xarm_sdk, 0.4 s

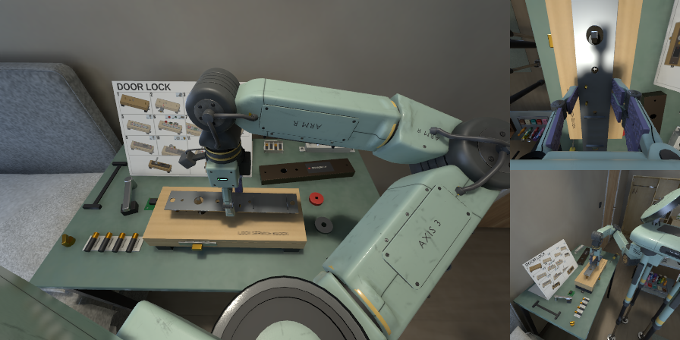R 456 179 144, 0 -1 -100, 94 34 0, 54. Base. Head 22 48. Camera 229 30 538, 62 25 -74, 37 -93 0
arm.set_servo_cartesian([455.7, 179.1, 143.6, -179.8, 0.5, 109.8])
arm.set_gripper_position(379)
base.move(0.0, 0.0, 0.0)
head.move(22.0, 48.1)

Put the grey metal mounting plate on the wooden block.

arm.set_servo_cartesian([455.7, 179.2, 137.3, -179.8, 0.0, 110.8])
arm.set_gripper_position(311)
base.move(-0.1, -0.1, 0.0)
head.move(21.8, 48.0)
